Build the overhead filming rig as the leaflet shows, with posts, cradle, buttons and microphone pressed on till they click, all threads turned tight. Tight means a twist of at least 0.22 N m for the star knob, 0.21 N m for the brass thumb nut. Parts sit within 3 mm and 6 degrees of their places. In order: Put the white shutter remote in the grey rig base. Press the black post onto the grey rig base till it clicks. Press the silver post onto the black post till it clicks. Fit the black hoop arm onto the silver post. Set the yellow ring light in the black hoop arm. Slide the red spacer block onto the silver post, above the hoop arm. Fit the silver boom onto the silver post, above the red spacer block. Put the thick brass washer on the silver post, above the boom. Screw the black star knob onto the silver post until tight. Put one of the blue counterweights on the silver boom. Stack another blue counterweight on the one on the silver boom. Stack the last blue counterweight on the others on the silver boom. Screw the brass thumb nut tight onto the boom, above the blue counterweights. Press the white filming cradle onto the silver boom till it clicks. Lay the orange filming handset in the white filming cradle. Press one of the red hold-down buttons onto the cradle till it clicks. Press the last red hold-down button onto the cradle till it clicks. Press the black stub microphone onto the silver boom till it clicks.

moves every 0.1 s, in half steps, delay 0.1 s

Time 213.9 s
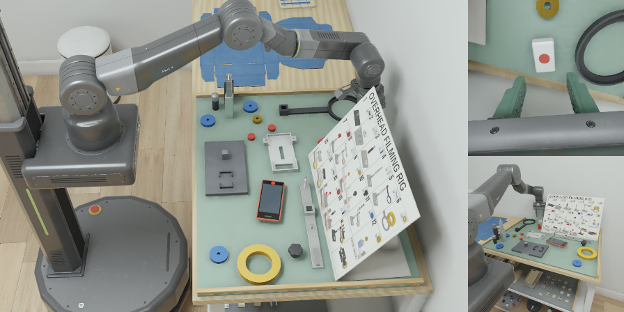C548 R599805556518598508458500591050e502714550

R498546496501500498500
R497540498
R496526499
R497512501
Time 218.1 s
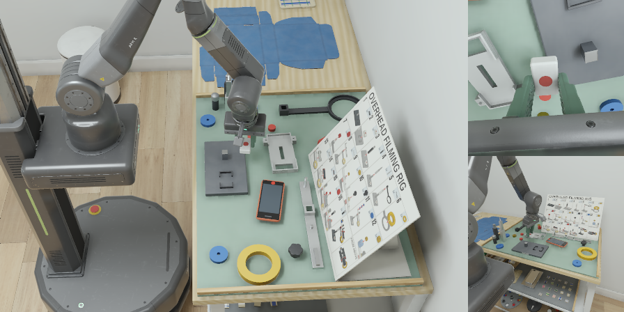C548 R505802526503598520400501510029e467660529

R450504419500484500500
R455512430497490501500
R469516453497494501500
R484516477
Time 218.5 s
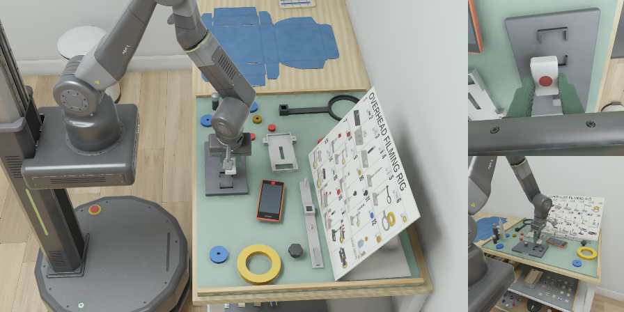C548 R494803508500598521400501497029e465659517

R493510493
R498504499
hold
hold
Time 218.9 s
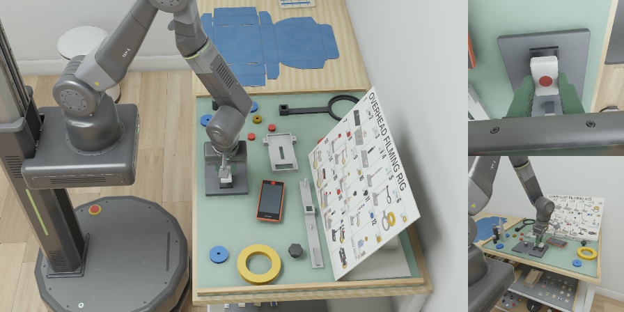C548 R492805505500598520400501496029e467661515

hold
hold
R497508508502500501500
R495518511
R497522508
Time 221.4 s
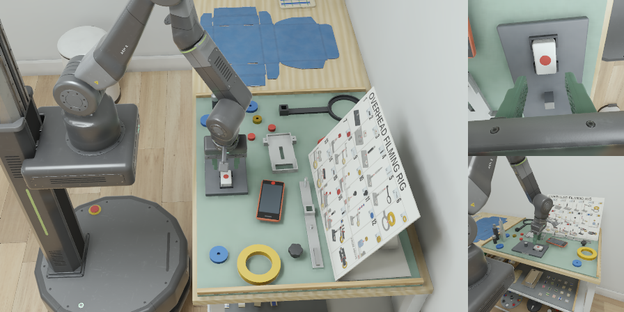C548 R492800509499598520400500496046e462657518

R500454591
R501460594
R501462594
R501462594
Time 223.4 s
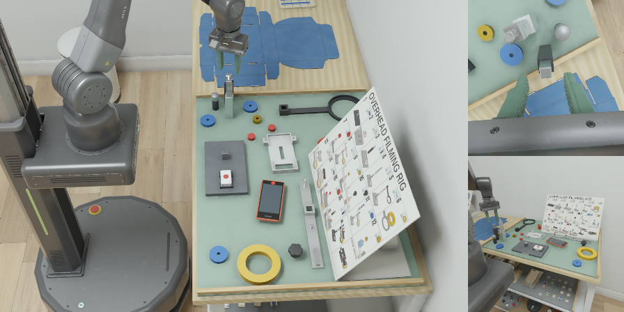C548 R495785590500600500407500538043e443653567

R499498497
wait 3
R499498497
hold
R499500497
hold
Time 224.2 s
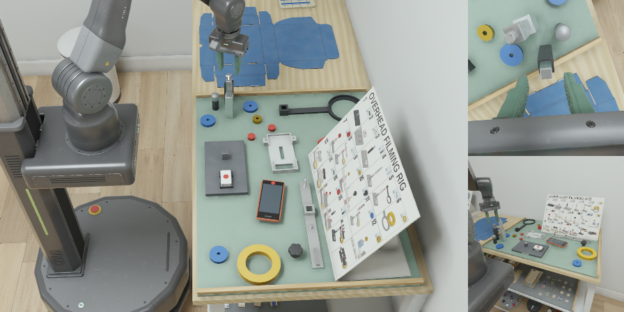C548 R495785590500600501407500538043e443653567

hold
R498510496
R496524495498498499500
R498546496
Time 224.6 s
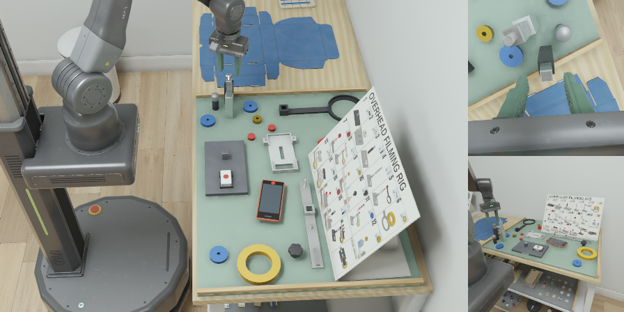C548 R495787590500600501407500537043e444653567

R498562499
R498564499
R498554499
R498538499
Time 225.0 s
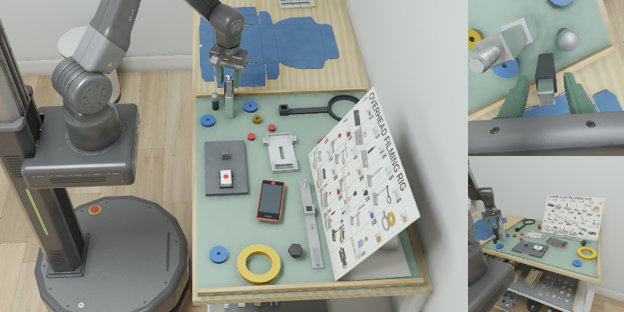C548 R495800589500600500407500537043e451660573

R498526499
R497512498
hold
R499498497
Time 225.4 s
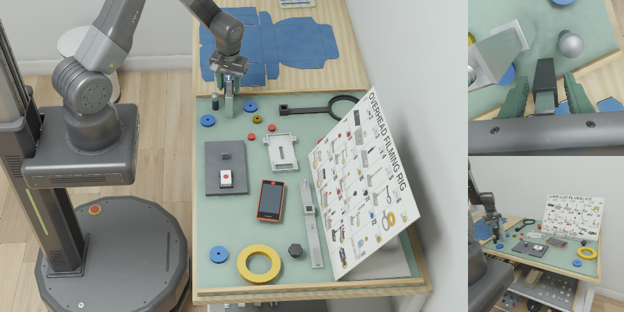C548 R495805589500600500407500537043e454664577

hold
R498498499500500500460
R498498499500500500460
R498498499500500500460
R499498497500500500470
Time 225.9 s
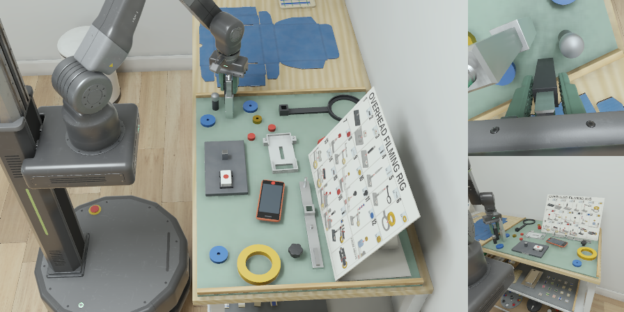C548 R495805589500600500407500537024e454664577

hold
hold
R498498499
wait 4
R501486496
R507474490
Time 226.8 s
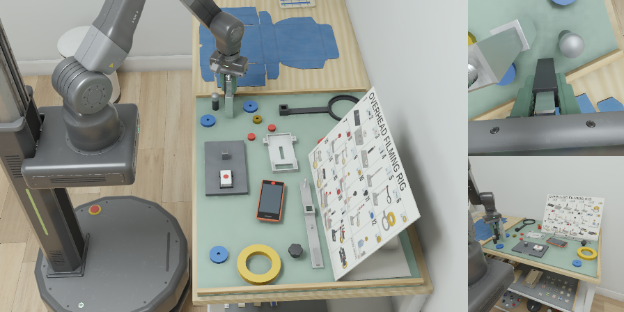C548 R495805589500600500407500537023e455664577

R525464469500498500500
R545460446500494500500
R548456426500486500500
R540454414500482500500
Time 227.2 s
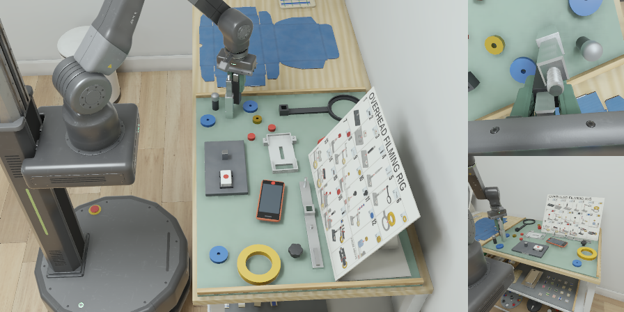C548 R502797581500600500406500533023e454660570

R518458407500480500500
R492466402500478500500
R471474398498478499500
R461482398498478499500
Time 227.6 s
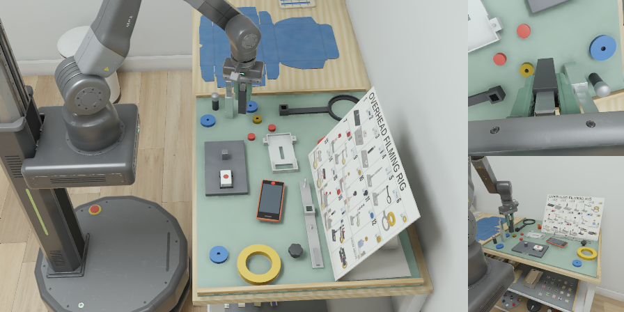C548 R504789560500600501402500518023e453654556

R458490401500478500500
R456494402500480500500
R460500407500484500500
R465504415497488501500
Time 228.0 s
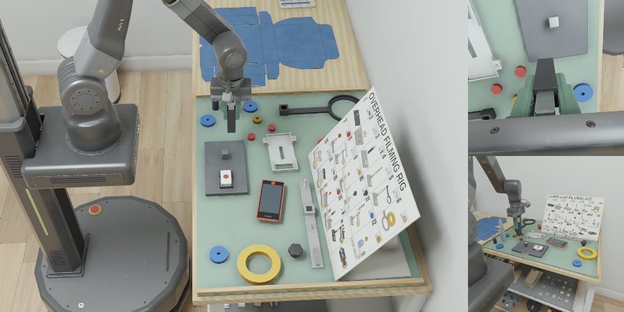C548 R495787538500600501400500502023e449649544

R478506438497492501500
R489506462
R495504482500500500500
hold
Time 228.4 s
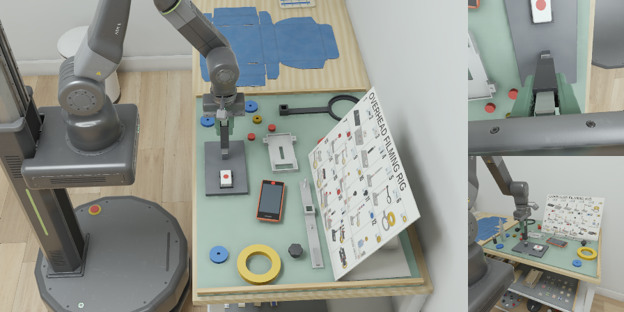C548 R491788526500600500400500497023e449648537

hold
hold
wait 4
R499508502
R499520502
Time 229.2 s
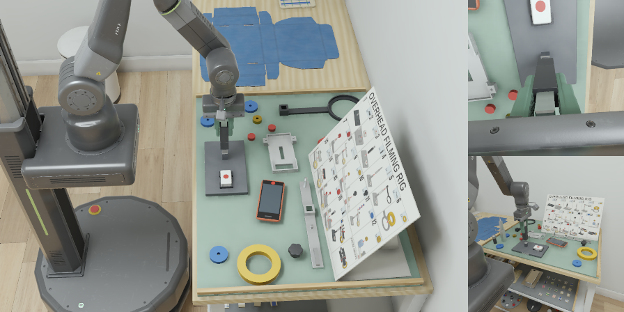C548 R491788526500600500400500497023e449648537

R500524500
R498522499498498499500
R498518499
R500512500
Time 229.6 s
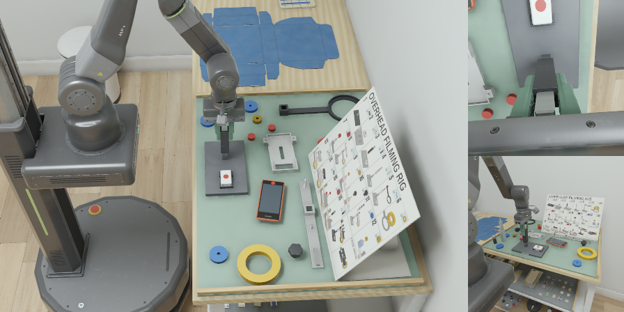C548 R491793526500600500400500497023e454651538

R500506500
hold
hold
R497510501
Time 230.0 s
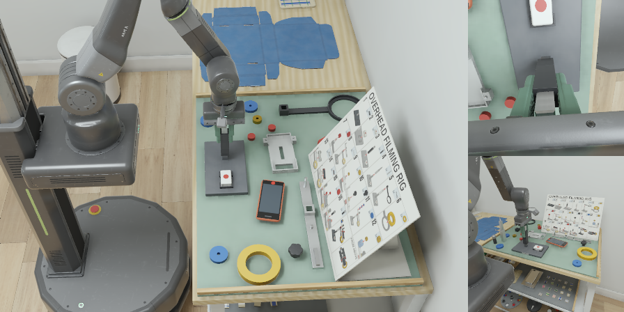C548 R491795526500600499400500497023e456652538

R499522502
R500526500
R500520500
R497510501
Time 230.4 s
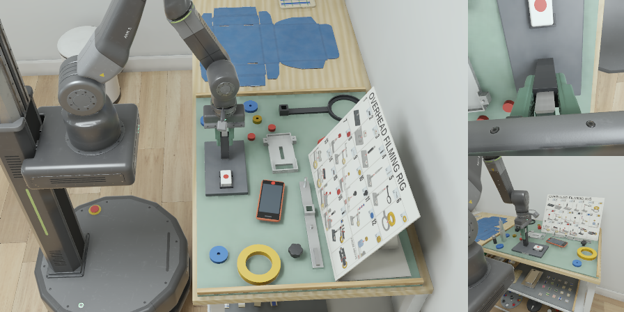C548 R491799526500600499400500496023e460655539

hold
hold
hold
R499508502
R499516502500502500500
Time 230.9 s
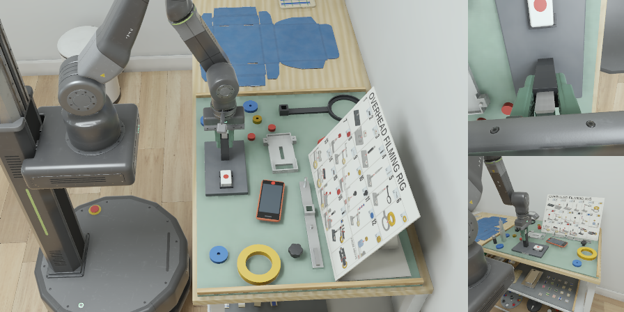C548 R491801526500600499400500496023e461655539

R499524502
R499530502
R499532502
hold
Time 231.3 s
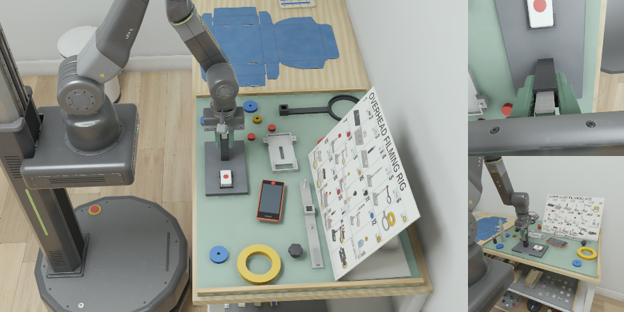C548 R491801526501600499400501497023e462656539

R499532502
R499532502
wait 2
R499522502
R499514502
R499506502
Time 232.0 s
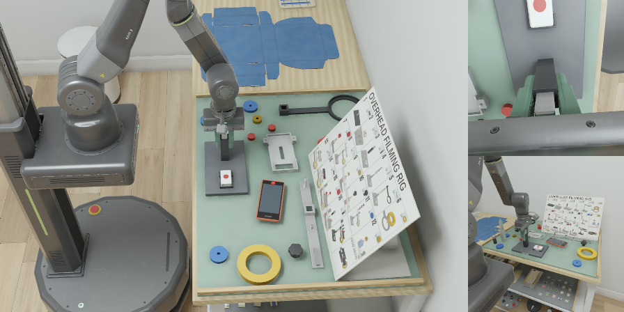C548 R491801526501600499400501497023e462656539

R499498502
R499496502
hold
hold
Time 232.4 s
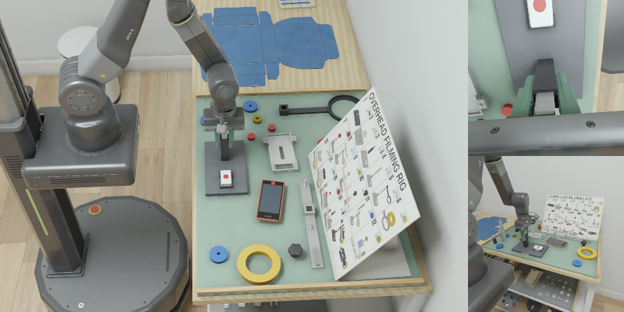C548 R491801526501600499400500497023e461656539

R499496502502500501517
hold
hold
hold
hold
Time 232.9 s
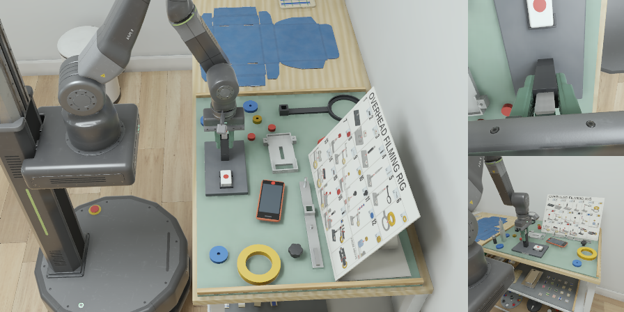C548 R491801526500600499400500497034e461656539

hold
R498492499
R498482499
R497468501
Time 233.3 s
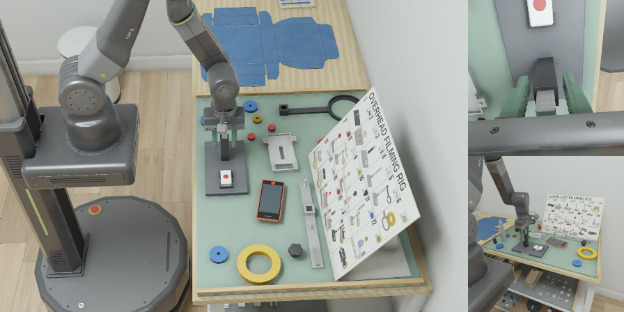C548 R491800527500600500400500497040e460655539

R497454501
R498444499
R498444499
R498444503500500500495
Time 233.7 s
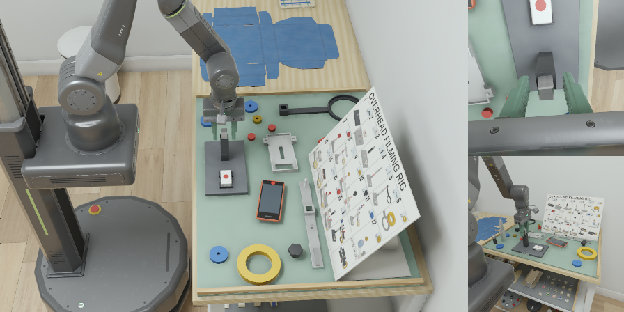C548 R491791527500600500400500497040e451649537

R499442509
R501450532500504500500
R504464567500506500500
R506476593500508500500
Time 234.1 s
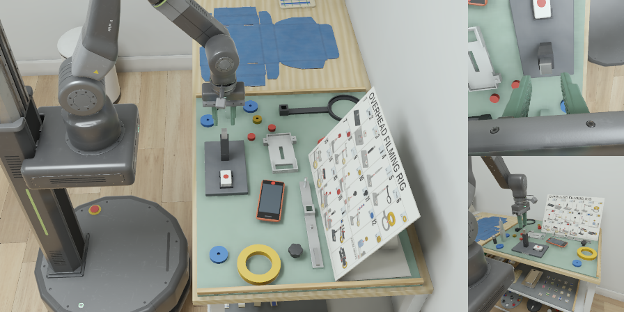C548 R491779530500600500400500498035e439644537

R505482601500508500500
R505486601500508500500
R507486603502510501500
R508488598503510499500
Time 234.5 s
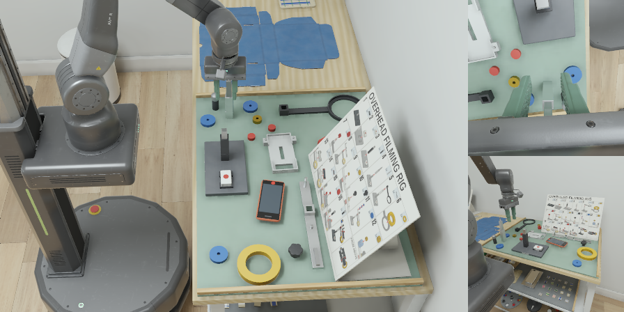C548 R493774551500600499400500504035e435643545

R506490590503506499500
R503492572502504501500
R503494547
R501496524
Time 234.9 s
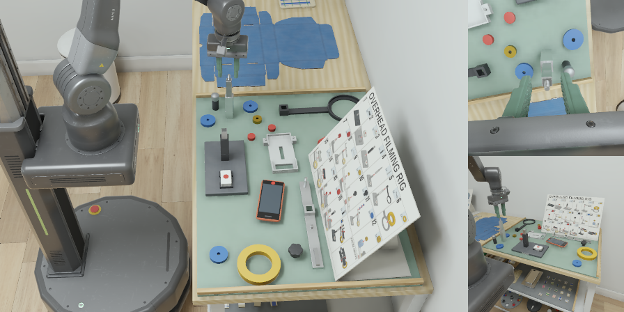C548 R494772571500600500400500510035e435645552

hold
hold
hold
hold
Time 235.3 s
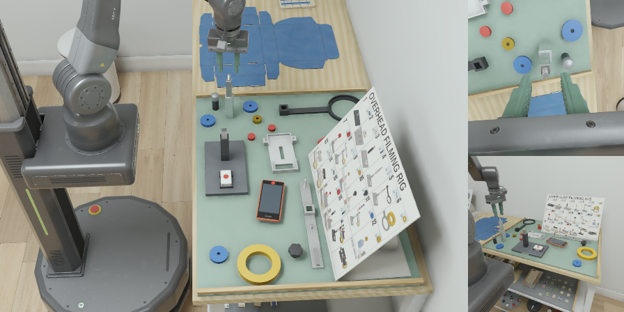C548 R495772574500600500400500510035e435645553

hold
R499498497
hold
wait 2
R498512499499504497500
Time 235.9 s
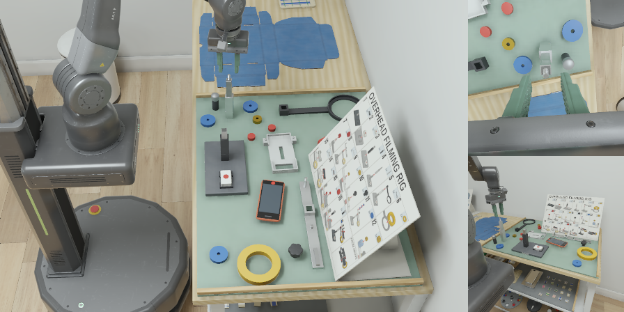C548 R495772574500600500400500510035e435645553

R498526499499506497500
R498550499
R501568498
R501572498
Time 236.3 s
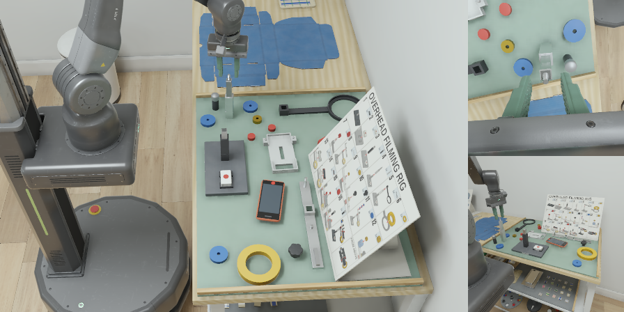C548 R495778574501600500401501513035e439647556

R498562499
R498546499
R498530499
R498514499
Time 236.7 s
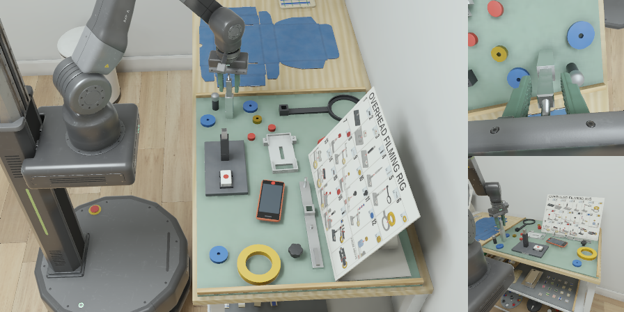C548 R495792574501600500401501512035e448654562

hold
hold
R498498499500500500465
hold
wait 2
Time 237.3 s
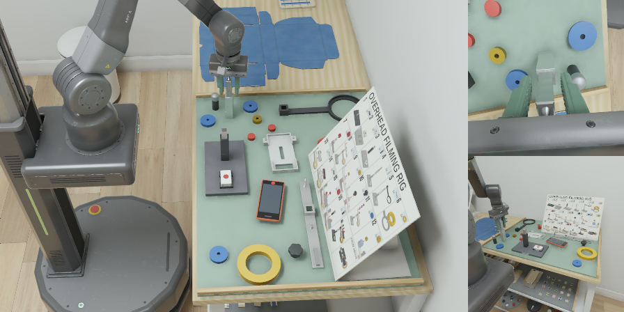C548 R495794574501600500401501512035e450655563

hold
hold
hold
hold
R499488497
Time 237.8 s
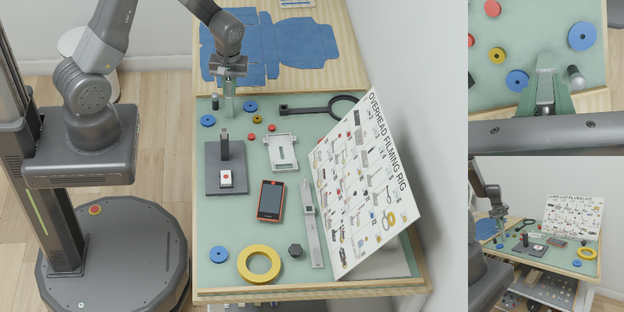C548 R495794574501600500401501512016e450655563

R499474494
R497454483
R495440471500498500500
R495434449500494500500
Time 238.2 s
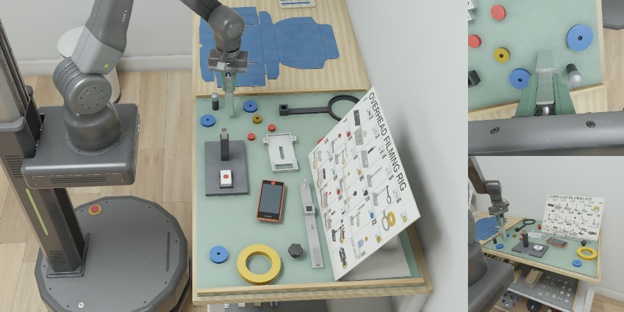C548 R495787572501600500401501512016e446652560

R494436432500492500500
R493438424500492500500
R492440421500492500500
R492440421500492500500
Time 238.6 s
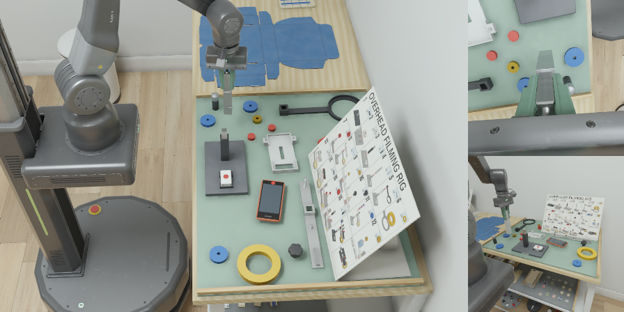C548 R494773557501600500400501506016e436644548

R492440421500492500500
R492442421499492502500
R494444422497492501500
R496452426498494499500
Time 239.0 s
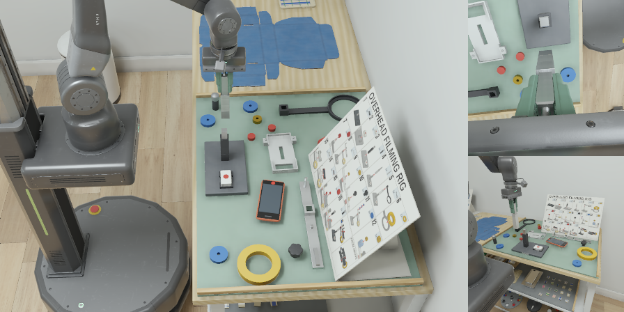C548 R492760539500600501400500500016e425639537

R494464432500496500500
R496484452
R498500475
R499506490
